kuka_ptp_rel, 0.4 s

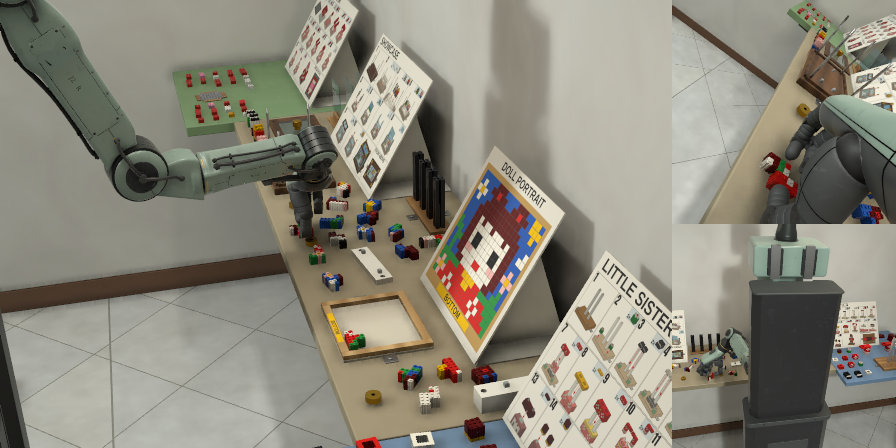R joints -14 18 74 37 -84 -79, 544 247 13, 0 2 -100, -2 100 2, 20, tips 23 29 129, 23 83 130, 8 52 89, -13 48 80. Torso joints 708. Base. Camera 364 -1698 940, 12 90 -43, 99 -15 -5

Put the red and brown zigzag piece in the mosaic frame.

GRIP(10.9)
SET_thumb({thumb_x 0.1, thumb_y 2.3, thumb_z -0.1})
SET_index({index_x 0.2, index_y -5.9, index_z -0.3})
